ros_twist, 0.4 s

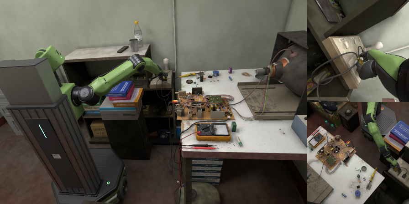R 612 -565 675, 22 -41 -88, 96 25 13, 39, tips 24 68 106, 27 125 114, 0 119 123, -10 40 66. Camera -803 -711 1380, 83 16 -53, 12 -99 -10

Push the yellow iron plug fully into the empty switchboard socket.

twist: {linear: {x: -0.011, y: 0.000, z: 0.079}, angular: {x: 0.10, y: -0.12, z: 0.14}}
gripper: {position: 0.042}
thumb: {thumb_x: -0.001, thumb_y: -0.011, thumb_z: 0.008}
index: {index_x: 0.000, index_y: 0.000, index_z: 0.000}
middle: {middle_x: 0.000, middle_y: 0.000, middle_z: 0.000}
ring: {ring_x: 0.000, ring_y: 0.000, ring_z: 0.000}
